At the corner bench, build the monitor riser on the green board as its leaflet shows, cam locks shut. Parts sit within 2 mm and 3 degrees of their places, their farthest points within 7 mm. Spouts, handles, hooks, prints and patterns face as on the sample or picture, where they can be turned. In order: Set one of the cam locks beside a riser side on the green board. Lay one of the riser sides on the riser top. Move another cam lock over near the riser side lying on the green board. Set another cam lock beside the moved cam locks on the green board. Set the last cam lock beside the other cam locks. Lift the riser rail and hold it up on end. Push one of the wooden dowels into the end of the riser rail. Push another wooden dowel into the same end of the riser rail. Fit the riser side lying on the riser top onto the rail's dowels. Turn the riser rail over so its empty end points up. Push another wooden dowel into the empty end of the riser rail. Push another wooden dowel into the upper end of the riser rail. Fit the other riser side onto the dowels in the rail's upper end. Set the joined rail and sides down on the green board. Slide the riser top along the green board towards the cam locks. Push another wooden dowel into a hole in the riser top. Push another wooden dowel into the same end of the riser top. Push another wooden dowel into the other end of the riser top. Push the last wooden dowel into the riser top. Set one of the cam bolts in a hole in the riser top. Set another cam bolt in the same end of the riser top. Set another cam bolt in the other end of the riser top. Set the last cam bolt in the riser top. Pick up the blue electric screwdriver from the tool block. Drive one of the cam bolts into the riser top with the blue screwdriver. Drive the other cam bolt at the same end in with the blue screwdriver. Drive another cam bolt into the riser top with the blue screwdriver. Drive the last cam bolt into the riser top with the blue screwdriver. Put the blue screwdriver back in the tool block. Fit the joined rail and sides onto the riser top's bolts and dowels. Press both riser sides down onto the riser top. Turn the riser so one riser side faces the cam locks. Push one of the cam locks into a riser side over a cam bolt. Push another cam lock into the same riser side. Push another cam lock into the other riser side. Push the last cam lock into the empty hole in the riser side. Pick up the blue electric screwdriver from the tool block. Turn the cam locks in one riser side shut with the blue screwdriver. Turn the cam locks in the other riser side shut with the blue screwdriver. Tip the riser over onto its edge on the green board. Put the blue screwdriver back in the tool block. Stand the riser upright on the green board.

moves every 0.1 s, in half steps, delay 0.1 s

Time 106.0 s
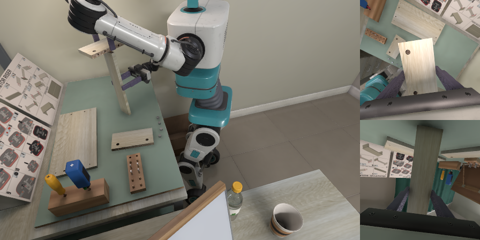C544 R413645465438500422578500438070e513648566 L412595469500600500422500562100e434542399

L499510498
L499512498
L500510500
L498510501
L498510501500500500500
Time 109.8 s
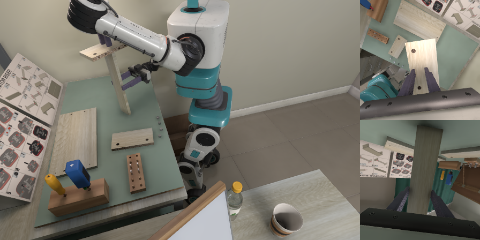C544 R413645465438500422578500438070e513648566 L414592467500600500422500562024e435541396

L500506500
L500514500
L500522500
L499526498
L499530498
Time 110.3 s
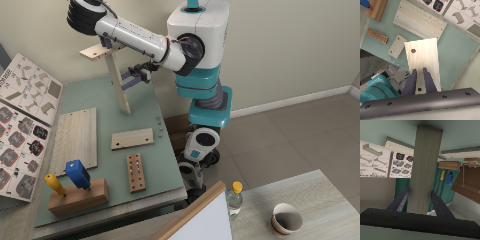C544 R413645465438500422578500438070e513648566 L415595467499600500422499562022e435542396

L499538498
L497542499
hold
hold
L496542498499500498500
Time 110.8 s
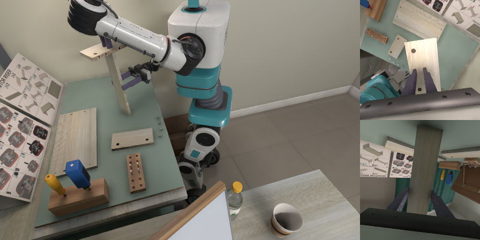C544 R413645465437500422578500437070e514648565 L415595467499600500422499562022e435542396

hold
L496540498
L496530498
L496516498
L499498498
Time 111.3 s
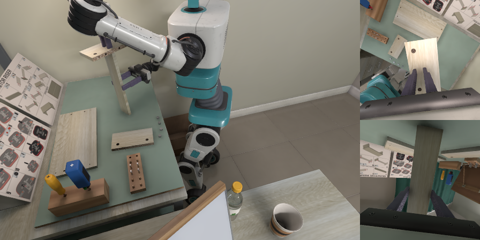C544 R413645465437500422578500437070e513648566 L415595467500600500422500562022e435542396

L499482498
L500470500
L500466500
L503460489e512480497
L506452471e518478483
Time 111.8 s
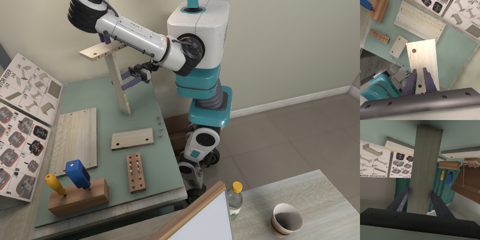C544 R413645465438500422578500438070e513648566 L415588466500600500422500562022e436540397

L514450441500502500500e520486456
R499500498 L521458413e533486430
R499492498e501502497 L527476399500504500500e542492413
R500480500e502504496 L527500399499506498500e537512409
R500458500e503504494 L524536403499506498500
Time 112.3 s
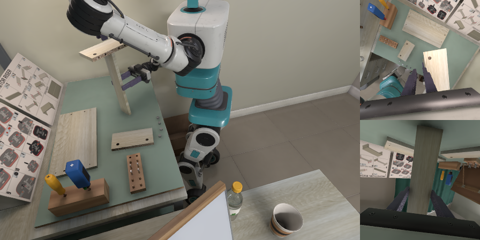C544 R413645465438501422578500438070e513648565 L420578446499600501423499564022e444536382

R500442500501500506500 L524566407497508499500
R502446499507502517500 L524582410497508499500
R502460499516502528500 L525586411499508498500
R502478499528500539500 L525588411499508498500
R500490500538500549500e479478531 L523588412500508500500
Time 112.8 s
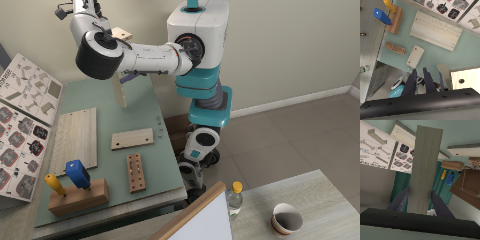C544 R413633465437500422576519438070e514649563 L427598420500600500429500570022e452552356

R498498501543502554500e479476531 L522588415500510500500
R500498500542500552500 L523588417497510499500
R500498500541500550500 L519596426497512499500
R499498503540502553500 L515604435499514498500
R500498500539502551500 L515610443499516498500
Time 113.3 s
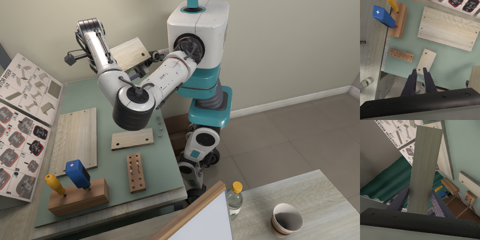C544 R413633465437499422546581462070e508642572 L433627397500600500438500578022e474579336

R500500500541500550500 L515614450498518501500
R500498500538500549500 L512614453499520503500
R501498502538500549500 L512614453498520501500e566534489
R502498499538500549500 L512614453500520500500e557526494
R500496500538500549500 L510610454500518500500e546516496
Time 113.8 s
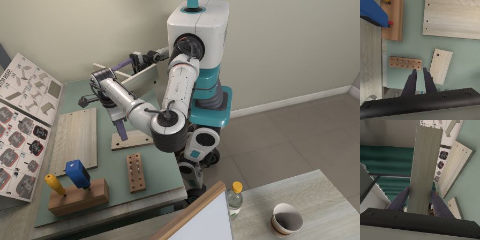C544 R413633465437500422502600498070e505640574 L436656384500600500451500587022e489589333

R500500500538500549500e500500500 L508598463498514501500e527500498
R500498500539500551500 L506586475499510503500e502480499
R500498500539502551500e502502496 L505570488499506503500e486474499
R500498500539500551500e503502498 L502554496e477482500
R500498500539500551500 L499536498500500500500
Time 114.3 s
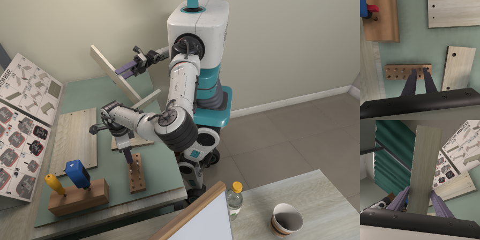C544 R413633465438500422450577540070e505639575 L438682377500600500461500592022e492587332

R500498500539500551500 L498520501
R502498499539500551500e498500501 L500508500
R500498500539500551500 L500502500
R502500499538500549500e498498501
R501504502535500544500e501498502
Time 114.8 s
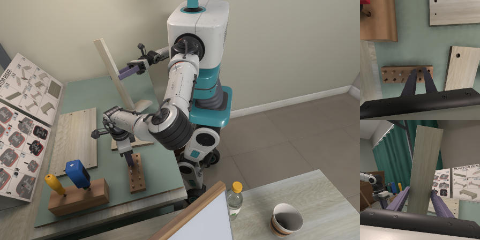C544 R413633465437499422425527560070e505639575 L438685377500600500461500592022e491586333

R503512501523498531500
R502520499512498516500
R500526500506500506500
R500528500
R502520499500500500500
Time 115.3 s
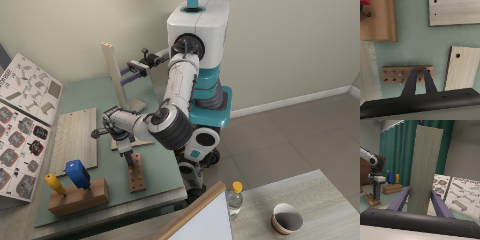C544 R413639466438499422422501562070e504638575 L438685377500600500461500592022e490586333

R500512500501500502500
hold
R500502500
hold
hold
L500500500500500500478
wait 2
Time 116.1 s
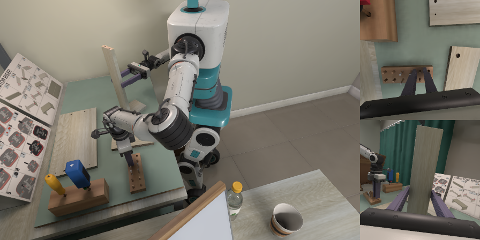C544 R413641465438500422422500562070e505639575 L438685377500600500461500592022e490586333

hold
hold
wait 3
L501498502
L501488502
L500472500
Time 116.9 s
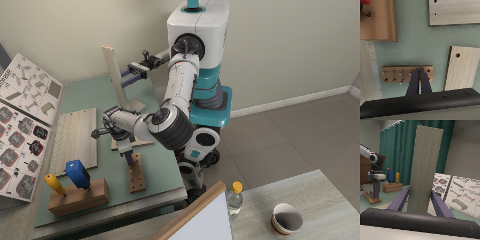C544 R413641465438500422422500562070e505639575 L438684377500600500461500592006e491586333

L500450500
L497432506
L492420526
L487414545
L480410565
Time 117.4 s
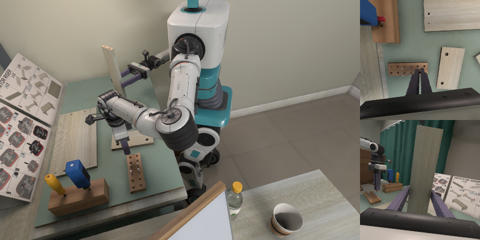C544 R414641465438500422422500562070e505639575 L437667381499600500461500592006e494586332

L473408581
L472406586
L473406588
L473406588e400452542
L472406586e404442554
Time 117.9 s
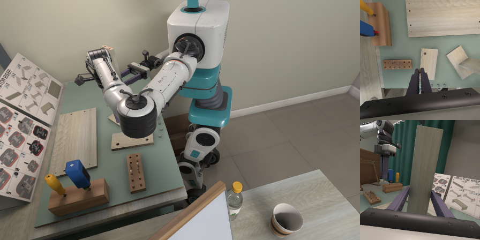C544 R413641465438500422422500562070e505639575 L430641403500600499461500592006e471581337

L472408586e414438559
L472410591
L471414593
L469420597
L468424600
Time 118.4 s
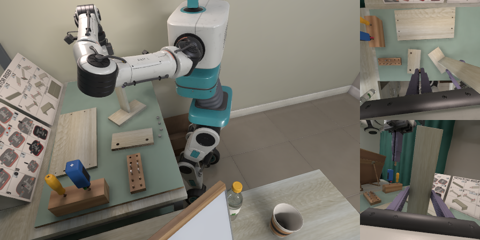C544 R413641465438499422422500562070e505639575 L422616427500600499461501592006e447564355

L466426601e454442596
L467428603e465444602
L469428602e474450603
L469430597
L471436589
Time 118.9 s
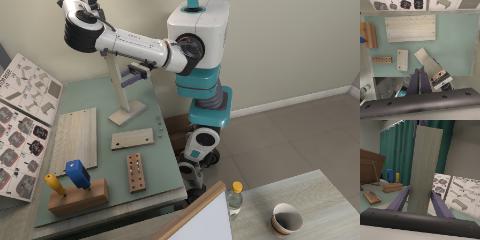C544 R413641465438499422422500562070e505639575 L413595456501600499461501592006e435548384

L478454566
L487472540e507476544
L491488517e508482518
hold
hold
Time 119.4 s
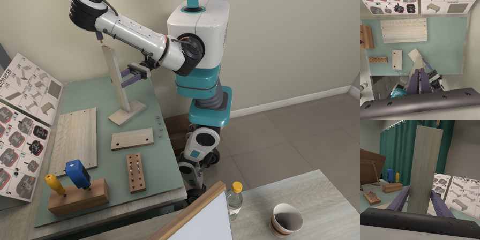C544 R414641465438499422422500562070e505639575 L409586468500600500461500592006e434541402

hold
hold
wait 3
L504506502
L510512506
L512514505
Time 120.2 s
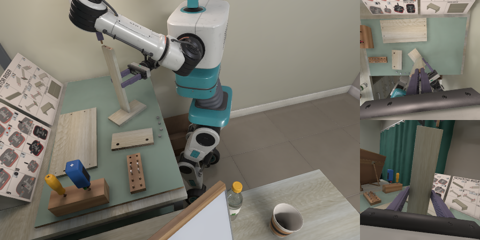C544 R413641465438499422422500562070e505639575 L410587468500600500461500592006e434541401

L509514504
L505516504
L501516502
L500514500
L500508500
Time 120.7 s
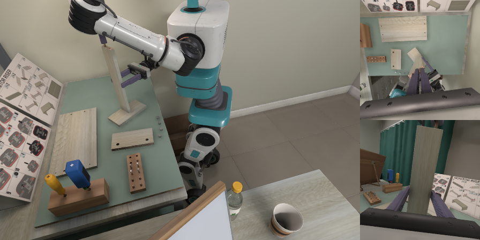C544 R413641465438499422422500562070e505639575 L411591469500600500461500592006e433542400

L500506500
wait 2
L498506501500500500514
L498508501
L500512500
L500514500
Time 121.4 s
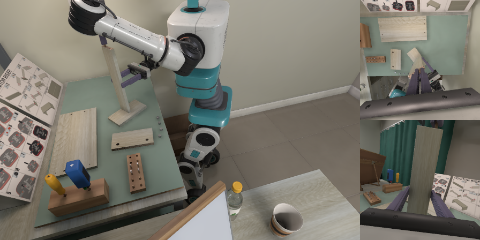C544 R413641465438499422422500562070e505639575 L411592469500600500461500592020e433543400

hold
hold
L500494500
L500484500
L501472497
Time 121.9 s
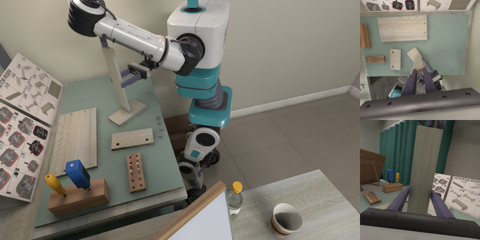C544 R413641465438499422422500562070e505639575 L411593469500600500461500592020e433544399

L503466494
L506476487
L507494484
L504512486
L501526495
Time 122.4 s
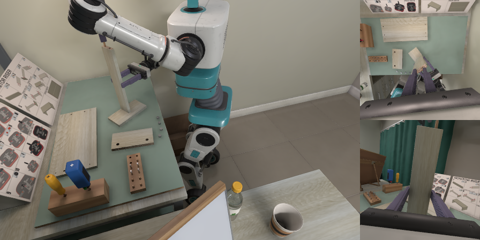C544 R413641465438499422422500562070e505639575 L413588466499600500461500592020e434542397

L501534497
L502538499e496510493
L500540500e495510496
L500534500e495510499
L499524498
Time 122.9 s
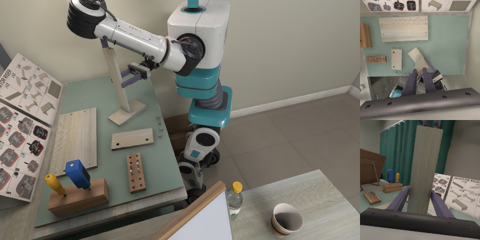C544 R414641465438499422422500562070e505639575 L413593466498600501461498592020e434544395

L497512499495500496503
L499486498
L501464495498498497503
L508468479500492500500
L515498459498486501500
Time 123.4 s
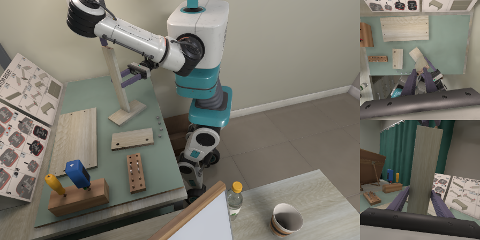C544 R413641465438499422422500562070e505639575 L413589465500600500460500592023e434542396

L524542437500478500500
L528574421500472500500e516530405
L530588413499470498500e523538401
L533590414499470498500
L534592415499472498500
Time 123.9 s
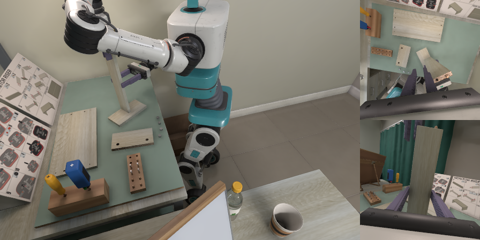C544 R414641465438499422422500562070e505638575 L420602447499600500441500581023e439548376

L531592415500472500500
L530590413500470500500
L527590412499468498500
L522592411499470498500
L519592410499470498500
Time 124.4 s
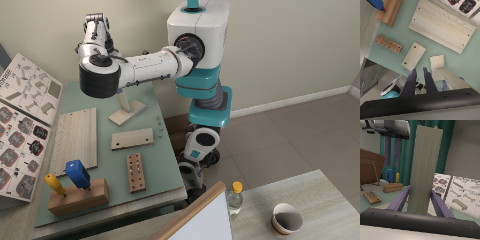C544 R414641465438499422422500562070e505638575 L429630421500600500419500558023e455569347

L517590411500470500500
L517590411498470501500
L521590413497472499500
L527588415500472500500
L538586418500472500500e610544478
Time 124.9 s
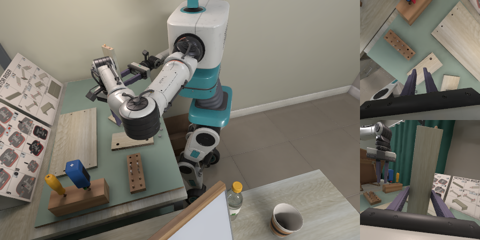C544 R414641465438499422422500562070e505638575 L434653398500600500407500536023e475583336

L546584424498472501500
L542578441498478501500
L535572456498484501500
L518562476e512488500
L507552491e478476499
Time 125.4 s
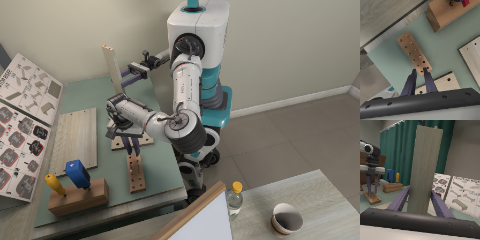C544 R414641465438499422422500562070e505638575 L445677379500600500401500513023e500589332

L500538500499498498500e471484498
L498524501e477492500
hold
L500502500
hold
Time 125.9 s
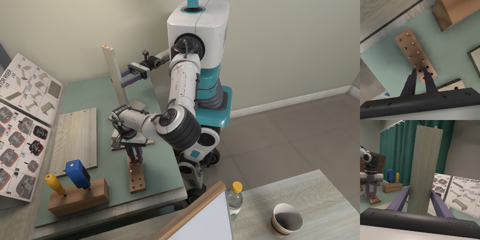C544 R414641465438499422422500562070e505638575 L446685379500600500401501512023e495586332

hold
L500500500500500500477
hold
hold
hold
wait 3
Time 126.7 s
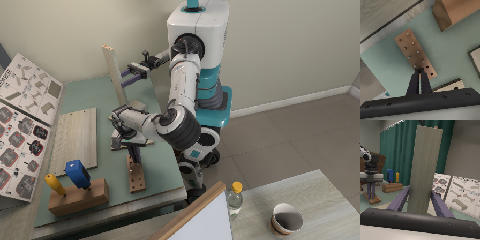C544 R414641465438499422422500562070e505639575 L445685379500600500401500512006e495586332

hold
L500496500
L500486500
L498468501
L498448501
L493434509500500500500
L484426523
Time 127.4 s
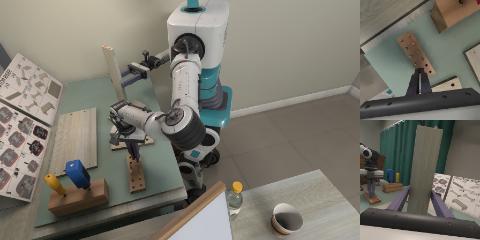C544 R413641465438499422422500562070e505639575 L445678379500600500401500512006e499586332

L470420543
L457418562
L456418575
L464418581
L474414587
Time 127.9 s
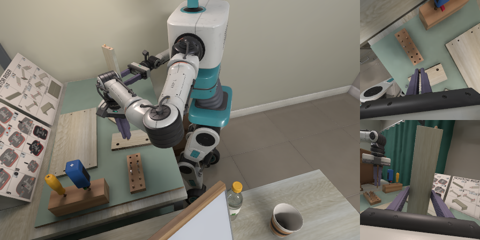C544 R413641465438499422422500562070e505639575 L436653394500600500401500512006e478583335

L481412590
L485412592e401444553
L487412593
L484412588
L479416587
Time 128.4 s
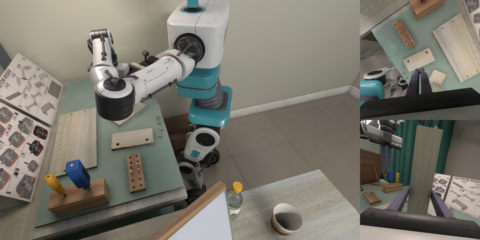C544 R414641465438499422422500562070e505638575 L431631417500600499401500512006e455571347

L474416587
L472416586
L472416586e468426584
L472416586e489406585
L472416583e506406585
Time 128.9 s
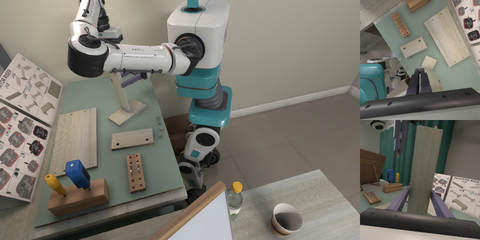C544 R413641465438499422422500562070e505639575 L424607441501600499401501512006e440554369

L471418582e509422587
L475432568e512438576
L483454547e512458553
L489474525
L496490509
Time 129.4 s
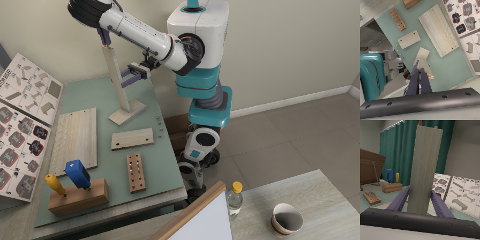C544 R413641465438499422422500562070e505639575 L418587460501600499401501512006e442534391

hold
hold
hold
L499504503
L500508507
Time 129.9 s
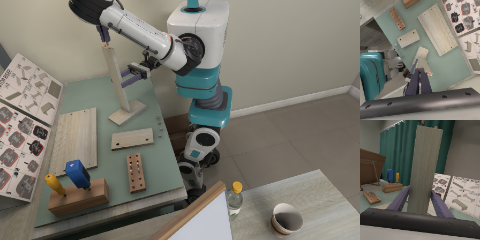C544 R413641465438499422422500562070e505639575 L418586462500600500401500512006e442534392

L500512512
L500514512
L500514507
L500514504
L501514502
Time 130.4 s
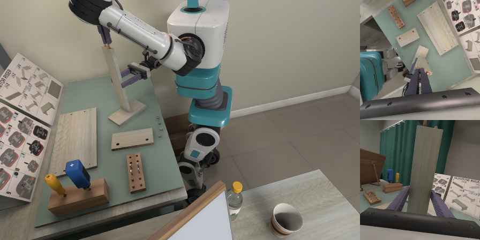C544 R413641465438499422422500562070e505639575 L418589464500600500401500512006e441534394

L500512500
L499508498
L500506500
L500506500
hold
